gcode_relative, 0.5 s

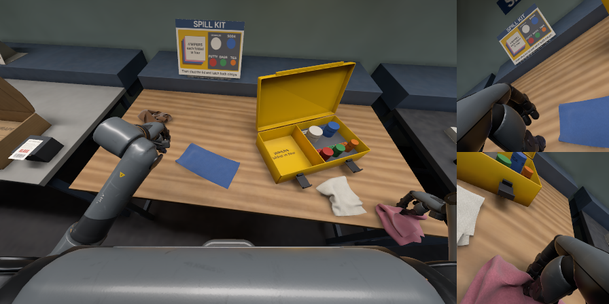R 285 -690 36, -9 2 -100, 95 -28 -10, 1, tips 15 33 124, 24 51 125, 6 52 125, -14 43 56. L 464 235 216, 8 1 -100, -99 -6 -8, 28, tips 17 -25 123, 25 -69 125, 6 -69 125, -13 -40 66. Base. Head 0 55. Camera 122 0 660, 57 0 -82, 0 -100 0

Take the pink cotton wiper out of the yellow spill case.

T1 G91 G1 X4.0 Y-0.3 Z-1.2 A0.0 B0.0 C0.0 S0.0
T2 G91 G1 X0.0 Y0.0 Z0.0 A0.0 B0.0 C0.0 S27.6
